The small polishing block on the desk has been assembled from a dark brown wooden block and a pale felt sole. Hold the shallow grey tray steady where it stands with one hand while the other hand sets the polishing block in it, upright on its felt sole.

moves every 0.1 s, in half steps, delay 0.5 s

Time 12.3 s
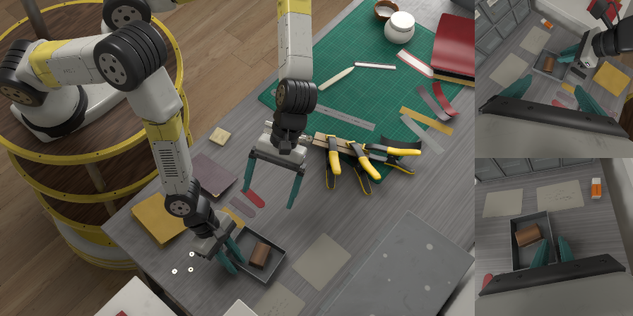C559 R495819361545584469443500418024e446682416 L514789393479584451408500539110e518706511

R456438507501500501540
R465454504500500500540
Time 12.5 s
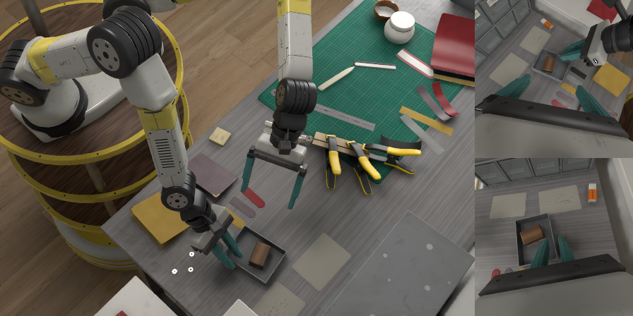C559 R493812363545584469443500418024e442676419 L514789393479584451408500539110e518706511

R480474506500500500540
R493490501500500500540
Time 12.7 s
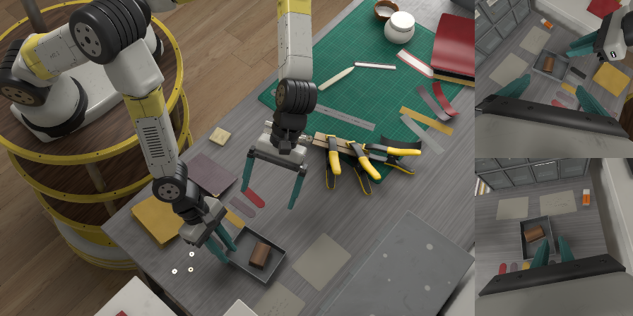C559 R489803364545584469443500418024e436669421 L514789393479584451408500539110e518706511

R497500500500500500525
hold
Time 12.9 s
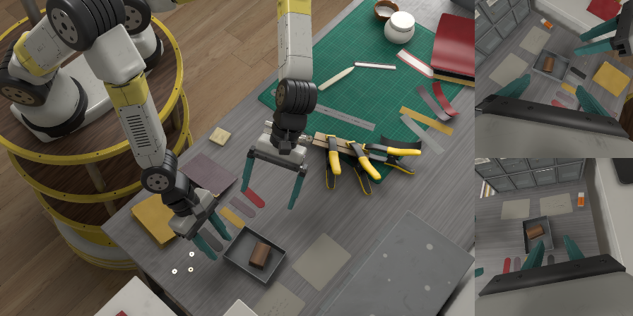C559 R484795365545584469443500418058e427661422 L514789393479584451408500539110e518706511

hold
hold
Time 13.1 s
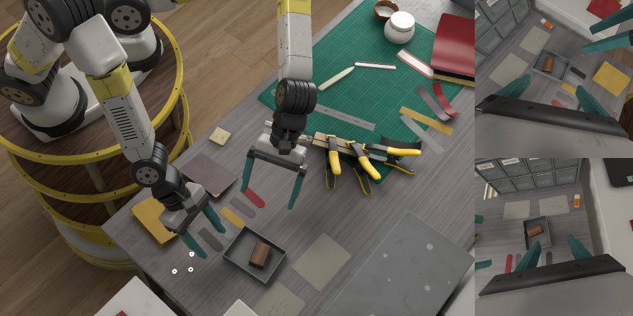C559 R480790365545584469443500418064e421657422 L513789393479584451408500539110e518706511

hold
hold
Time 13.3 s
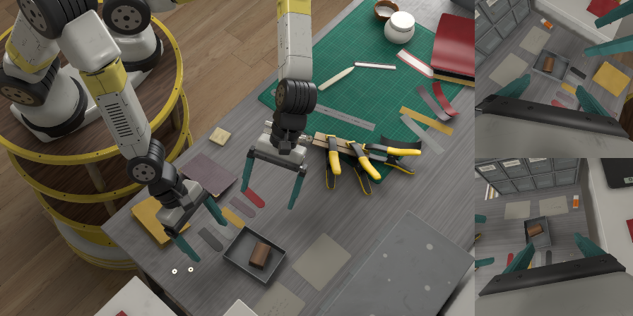C559 R480788365545584469443500418104e419656422 L513789393479584451408500539110e518706511

hold
hold
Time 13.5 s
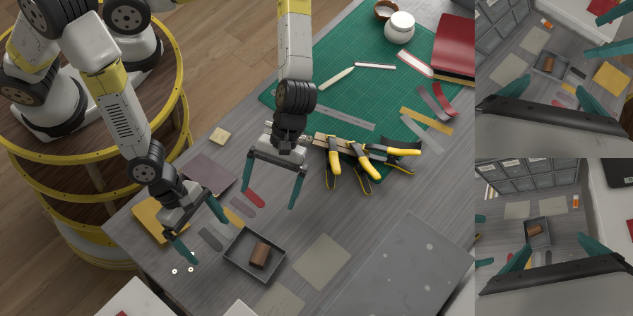C559 R480789365545584469443500418110e419656422 L514789393479584451408500539110e518706511

hold
hold
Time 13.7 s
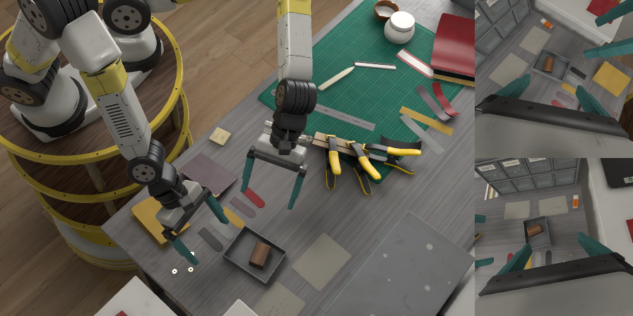C559 R480789365545584469443500418110e419656422 L513789393479584451408500539110e518706511

hold
hold
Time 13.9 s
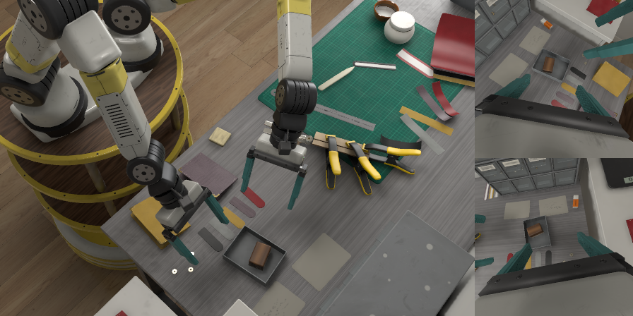C559 R480789365545584469443500418110e419656422 L513789393479584451408500539110e518706511

hold
hold
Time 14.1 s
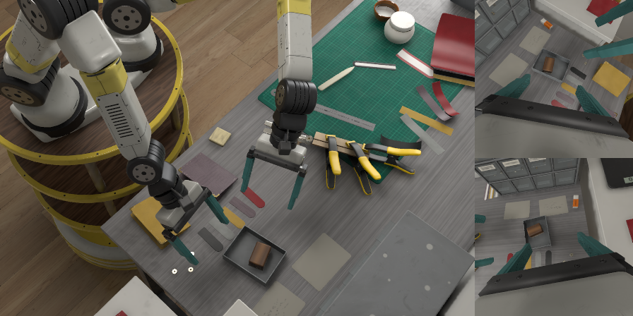C559 R480789365545584469443500418110e419656422 L513789393479584451408500539110e518706511

done
